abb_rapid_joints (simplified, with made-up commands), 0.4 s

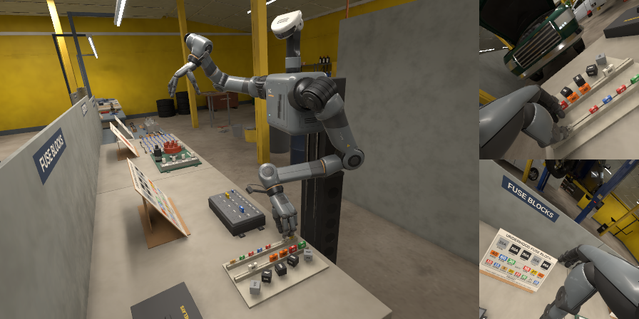R joints 71 71 -27 109 -104 101 -133, 505 -161 547, 0 0 -100, 100 0 0, 96, tips 17 -13 122, 29 106 123, 6 107 125, -18 107 121. L joints -35 6 -22 118 -44 -101 112, 255 328 66, -1 10 -100, 19 -98 -10, 16, tips 17 -31 124, 25 -63 125, 6 -63 125, -13 -40 67. Torso joints 803. Base. Camera 587 1027 626, -24 -91 -33, -96 28 -6
T_ROB_R: MoveAbsJ [70.5,71.1,-27.1,109.2,-104.4,100.8,-133.2], v10, fine, tool0;
T_ROB_R: g_MoveTo 96.0;
T_ROB_R: Set_thumb [16.8,-12.7,121.9];
T_ROB_R: Set_index [29.1,106.0,123.5];
T_ROB_R: Set_middle [5.6,107.0,124.6];
T_ROB_R: Set_ring [-18.0,106.8,121.1];
T_ROB_L: MoveAbsJ [-35.0,6.3,-21.9,118.3,-43.6,-100.8,111.7], v10, fine, tool0;
T_ROB_L: g_MoveTo 16.1;
T_ROB_L: Set_thumb [16.8,-30.8,123.9];
T_ROB_L: Set_index [25.0,-63.3,124.8];
T_ROB_L: Set_middle [5.6,-63.5,124.7];
T_ROB_L: Set_ring [-13.1,-40.4,66.7];
Set_torso [803.1];
Set_base [0.0,0.0,0.0];

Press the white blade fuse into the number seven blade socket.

T_ROB_R: MoveAbsJ [70.7,71.0,-27.2,109.1,-104.4,100.9,-133.3], v10, fine, tool0;
T_ROB_L: MoveAbsJ [-34.4,7.8,-22.2,116.4,-41.9,-100.2,113.7], v40, fine, tool0;
T_ROB_L: g_MoveTo 16.5;
T_ROB_L: Set_thumb [16.9,-30.8,123.9];
T_ROB_L: Set_index [24.7,-63.2,125.1];
T_ROB_L: Set_middle [5.6,-63.7,124.8];
T_ROB_L: Set_ring [-13.2,-40.4,66.8];
